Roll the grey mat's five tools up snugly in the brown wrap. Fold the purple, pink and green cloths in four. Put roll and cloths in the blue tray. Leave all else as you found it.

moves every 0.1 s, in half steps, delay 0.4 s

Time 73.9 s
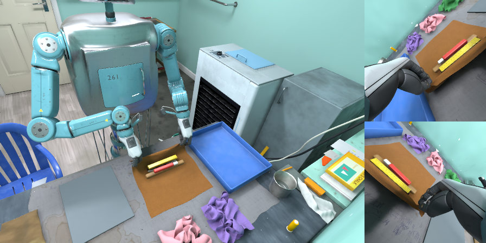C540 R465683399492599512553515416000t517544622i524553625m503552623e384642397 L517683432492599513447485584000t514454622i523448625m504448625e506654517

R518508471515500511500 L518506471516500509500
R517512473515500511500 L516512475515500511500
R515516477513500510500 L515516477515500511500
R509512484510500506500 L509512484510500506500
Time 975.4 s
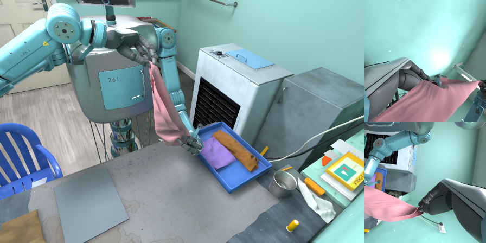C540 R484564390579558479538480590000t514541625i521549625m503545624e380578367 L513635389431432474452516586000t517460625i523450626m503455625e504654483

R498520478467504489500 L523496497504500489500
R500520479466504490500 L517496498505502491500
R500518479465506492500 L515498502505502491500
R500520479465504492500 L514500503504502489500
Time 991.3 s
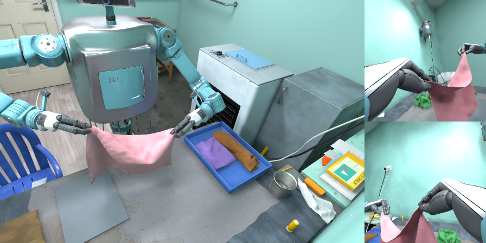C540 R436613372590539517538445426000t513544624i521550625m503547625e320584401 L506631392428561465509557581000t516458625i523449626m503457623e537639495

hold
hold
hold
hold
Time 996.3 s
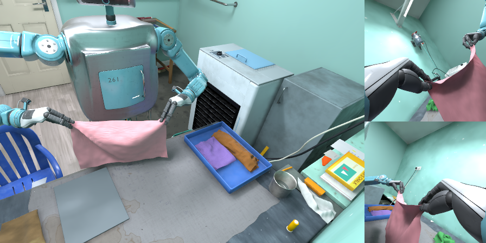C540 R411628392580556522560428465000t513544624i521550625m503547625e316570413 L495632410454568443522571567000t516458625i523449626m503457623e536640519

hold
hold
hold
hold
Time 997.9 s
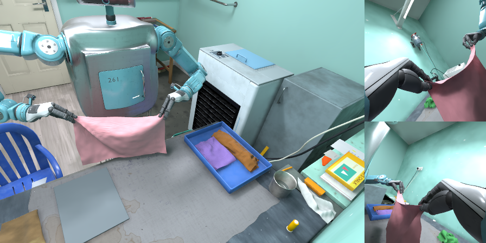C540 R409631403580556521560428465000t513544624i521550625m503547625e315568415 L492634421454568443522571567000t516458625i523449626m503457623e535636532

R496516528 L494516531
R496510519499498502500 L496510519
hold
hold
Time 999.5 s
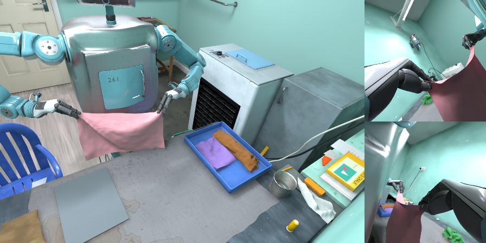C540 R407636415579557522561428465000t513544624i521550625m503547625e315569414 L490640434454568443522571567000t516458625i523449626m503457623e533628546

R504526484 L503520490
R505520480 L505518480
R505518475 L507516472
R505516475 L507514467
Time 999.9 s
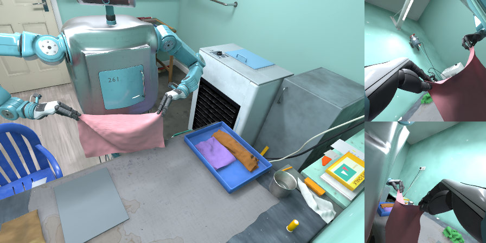C540 R407638414580556522560428465000t513544624i521550625m503547625e315572413 L489641434454568443522571567000t516458625i523449626m503457623e532629546

R505516475 L508516465
R506518473 L507520467
R507522472 L507522467
R505522471 L507524467
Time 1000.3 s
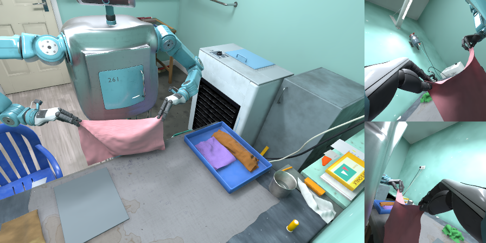C540 R408643410580556522560428465000t513544624i521550625m503547625e316577409 L490645430454568443522571567000t516458625i523449626m503457623e530634543

R505522471 L508526470
R507522472 L507526472
R505522475 L506524473
R502514485 L503516483
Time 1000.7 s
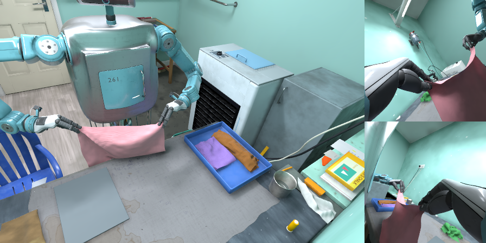C540 R409647405580556522560428465000t513544624i521550625m503547625e317581406 L492649423454568443522571567000t516458625i523449626m503457623e529639536

hold
R500500500 L502500501
hold
hold
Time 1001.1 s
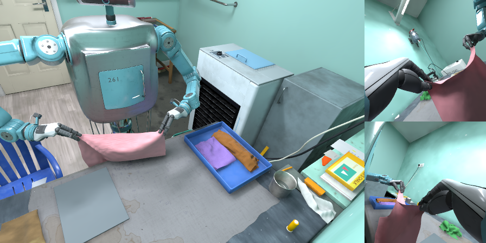C540 R410652399580556522561428465000t513544624i521550625m503547625e319586403 L493655417454568443522571567000t516458625i523449626m503457623e527643530

hold
hold
hold
hold
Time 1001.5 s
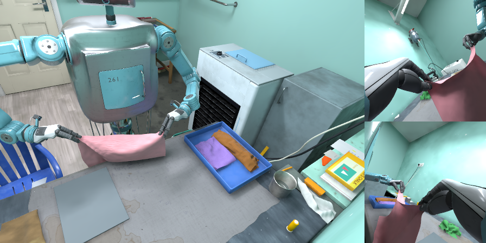C540 R410652398580557522560428465000t513544624i521550625m503547625e319586403 L493656416454568443522571567000t516458625i523449626m503457623e527644529

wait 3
R501510489 L502512488
R506522478 L505524475
R507528472 L506530469
R507528472 L508530470
R507528472 L508530470
R507528472 L506530469
R506528469 L507528467
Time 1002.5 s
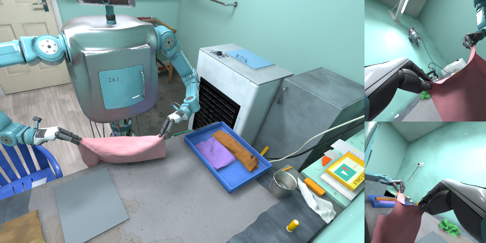C540 R410654397579557522561428465000t513544624i521550625m503547625e320588402 L494657414454568443522571567000t516458625i523449626m503457623e526646527

R505528471 L507528467
R507528472 L507526467
R507526472 L507526467
R507526472 L508526465
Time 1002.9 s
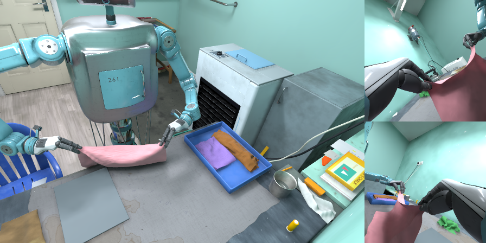C540 R412660391580556522560428465000t513544624i521550625m503547625e323594398 L495664408454568443522571567000t516458625i523449626m503457623e522649520

R505528471 L508526465
R507526472 L507524467
R506522473 L508522470
R503514483 L505514482
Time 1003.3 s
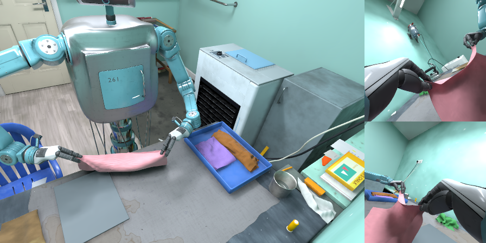C540 R413666384580556522560428465000t513544624i521550625m503547625e326599395 L497670400454568443522571567000t516458625i523449626m503457623e520652513

L501504494
hold
hold
hold
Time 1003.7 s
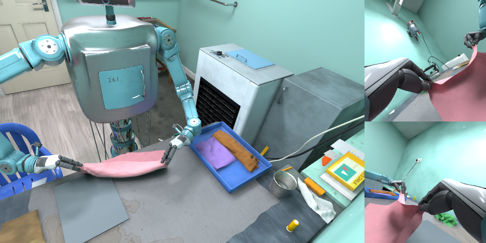C540 R414672378580556522561428465000t513544624i521550625m503547625e330605393 L498675393454568443522571567000t516458625i523449626m503457623e517653505

hold
hold
R502502492 L502500492
R504502481 L505500482
R507502476 L506502478
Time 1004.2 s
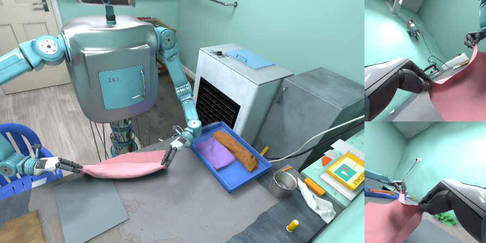C540 R414672377579557522561428465000t513544624i521550625m503547625e331605393 L498676392454568443522571567000t516458625i523449626m503457623e517653504

R507502476 L506502478
R506502478e513504489 L505502480
R504502477e513504489 L503500479
R505502475e512506491 L505500480
R506502478e508504493 L504500481
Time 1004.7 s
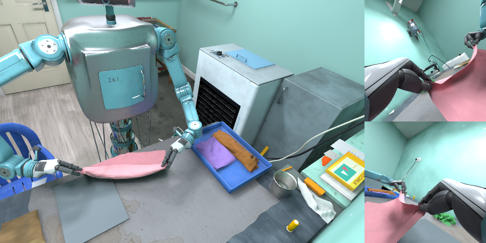C540 R415673374579557522561428465000t513544624i521550625m503547625e332606392 L499676389454568443522571567000t516458625i523449626m503457623e517653501

R502500488 L502500488
R500500496
R500500500
hold
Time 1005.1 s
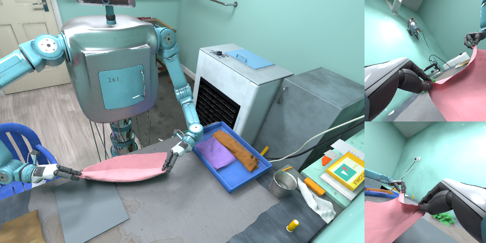C540 R416673369579557522561428465000t513544624i521550625m503547625e334607390 L500676385454568443522571567000t516458625i523449626m503457623e516653496

hold
hold
hold
hold
hold
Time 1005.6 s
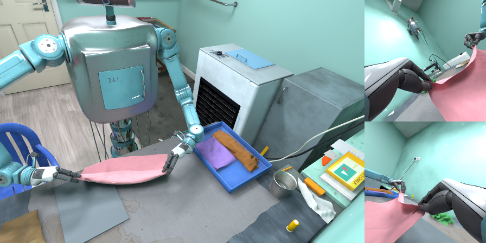C540 R416673367579557522561428465000t513544624i521550625m503547625e335608389 L500676383454568443522571567000t516458625i523449626m503457623e516653494

R496500516 L498502515
R493500533 L495504529
R492502543 L495504538
R492502543 L495504538
R492502543 L495504538e504500541
R492502543 L495504538
R493506544 L495506538
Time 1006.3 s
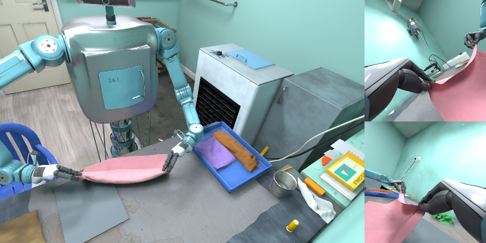C540 R416674371579557522561428465000t513544624i521550625m503547625e334607390 L500677386454569443522570567000t516458625i523449626m503457623e516653497

R493508544 L495508538
R492510543 L495510538
R491510541 L494510540
R492516539 L493514537
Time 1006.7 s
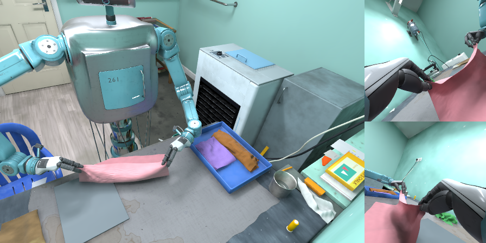C540 R414674380579557522561428465000t513544624i521550625m503547625e331605393 L499677394454569443522570567000t516458625i523449626m503457623e517654506

R494522536 L494520536
R493528533 L491524532
R494530531 L492526530
R493528528 L494526527
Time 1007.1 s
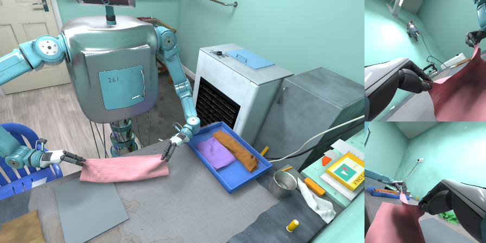C540 R413676389580557522560428465000t513544624i521550625m503547625e329606394 L497679403454568443522571567000t516458625i523449626m503457623e515654514

R495526525 L496524523
R495528520 L496522519
R496528519 L496524516
R497528517 L497524514
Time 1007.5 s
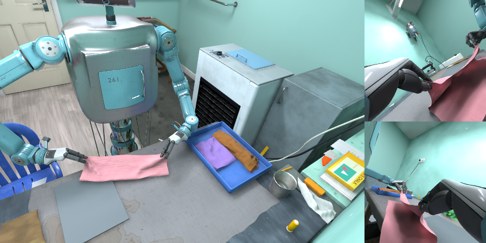C540 R411681396580557522560428465000t513544624i521550625m503547625e330609395 L496684410454568443522571567000t516458625i523449626m503457623e512654520

R497524514 L497522514
R497516510 L498514508
hold
hold
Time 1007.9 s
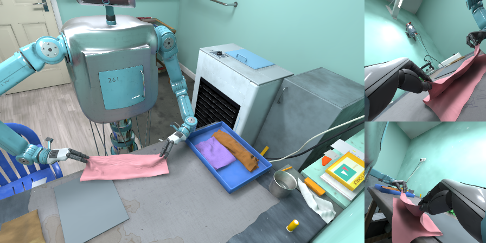C540 R410687401580557522560428465000t513544624i521550625m503547625e332614396 L495689414454568443522571567000t516458625i523449626m503457623e509655522

hold
R500502500 L502500501
R499506506 L502504505
R499510513 L501508510
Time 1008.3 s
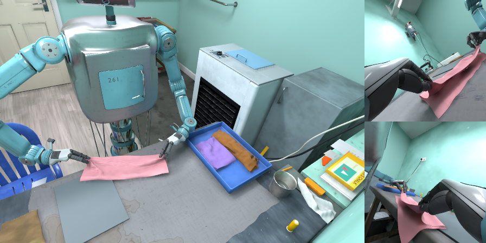C540 R410691403580557522560428465000t513544624i521550625m503547625e333617397 L495692416454568443522571567000t516458625i523449626m503457623e507655523

R500514516 L502510513
R498514515 L502510513
R498514515 L502510513
R498514515e509514500 L500510512
R497514517e509514500 L501510510
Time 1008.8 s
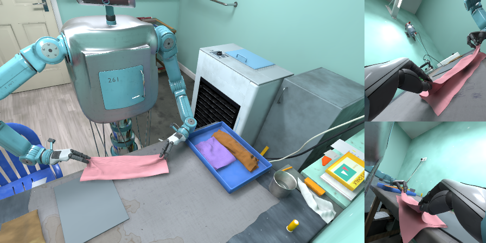C540 R410692404580557522560428465000t513544624i521550625m503547625e333618397 L495693417454568443522571567000t516458625i523449626m503457623e507655523

R498514515e508512502 L501510510
R499510511 L501506507
L501502503
hold
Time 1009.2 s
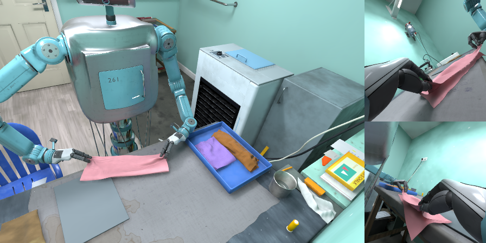C540 R409695408580557522560428465000t513544624i521550625m503547625e334621398 L495695419454568443522571567000t516458625i523449626m503457623e506655525

hold
R502500492 L500500496
R503500486t504522490m502492496 L502500492m501504498
R502500488t504513494i499491496m501498498 Lt501484493i497511495m501498499
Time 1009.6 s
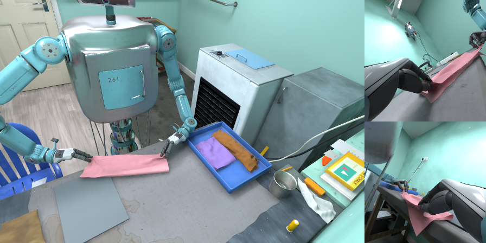C540 R409697410580557522560428465000t513544624i521550625m503547625e336622398 L496696421454568443522571567000t516458625i523449626m503457623e505655525

Rt502496499i500507501m501510500 Lt500501498i498495500m500486502
Rt501485500i501514500m500519501 Lt500514500i499486500m500480502
Rt501482501i499519500m500516500 Lt500517500i499485499
Ri499512499m500511500 Li499488499m501487500
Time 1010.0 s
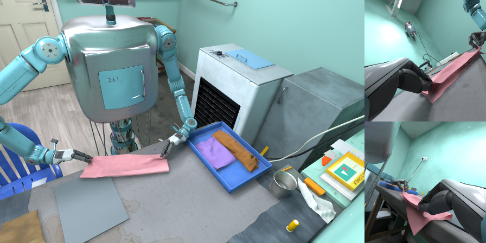C540 R409697408580557522561428465000t514544624i521550625m504547625e336622398 L496696420454568443522571567000t516458625i523449626m503457623e506655524

Rt500494501i499504500m500504500 Lt500506500i499495500m501494500
Rt500499500m500501500 Lt500501500
Li500501500
Li500501500
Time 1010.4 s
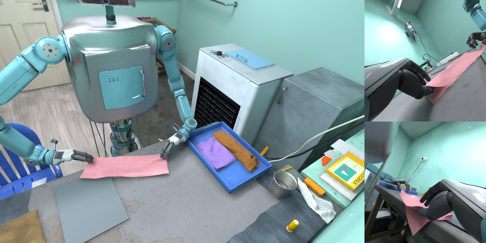C540 R409697408579557522561428465020t515530624i521566626m504565625e336622398 L496696420454568443522571567018t515470624i522436625m503438625e506655524

hold
Lm500501500
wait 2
R494498499 L505500503
R485498498 L511498509
R472496496 L518498517
R464496496 L524496523e515492518
R453494494 L530492528e519488524
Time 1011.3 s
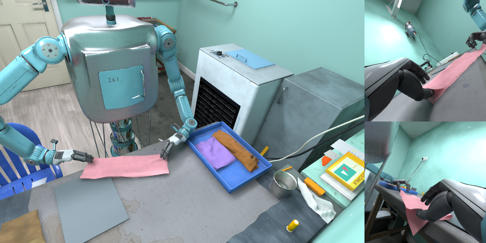C540 R409697408579557522561428465024t515527624i521567626m504567625e336622398 L496696420454568443522571567024t515473624i521434625m504434625e506655524

R449492492503502499500 L533488530
R466482488509512505500 L530484528
R486472483517522510500 L526484524
R497464480523526513500 L517486519
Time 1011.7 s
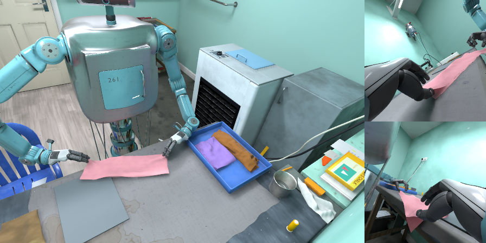C540 R405696407579557522561428465024t515527624i521567626m504567625e334620398 L499696422454568443522571567024t515473624i521434625m504434625e508654526

R500462479525526512500 L514488512
R501460478527526513500 L506494506
R504460477528526511500t500497500i500503500m500502500
R510462474528526507500t500492500i500508500m500508500
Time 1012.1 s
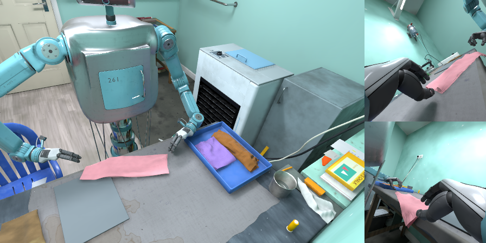C540 R397692404579558519560433456024t515527624i521567626m504567625e330615399 L506693429454568443522571567024t515473624i521434625m504434625e511652531

R515464469528526504500t500491500i500509499m500509500
R518468464527528501500t500493500
R519472462526528499500i500503500
R520476461525528496500
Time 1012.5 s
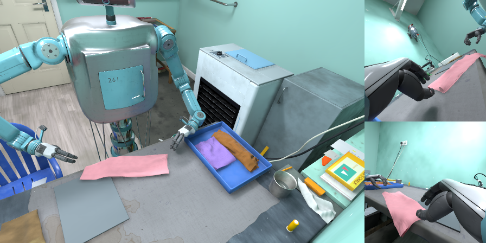C540 R397684400577562516555450433025t515527624i521567626m504567625e324603400 L507691430454568443522571567024t515473624i521434625m504434625e512651533

R517478461528528495500
R514480462528526495500
R513482464528526495500
R514482467526526494500
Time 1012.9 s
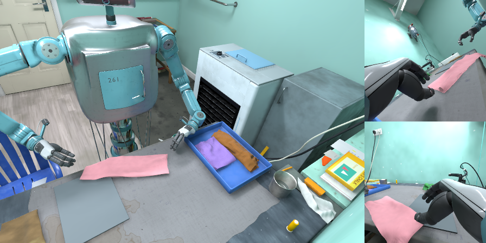C540 R401677392579560513540466415043t515518624i521576625m504576625e322596400 L507691430454568443522571567024t515473624i521434625m504434625e512651533

R511484467527526492500
R510484469529524493500
R509486468529524493500
R508486470527526492500
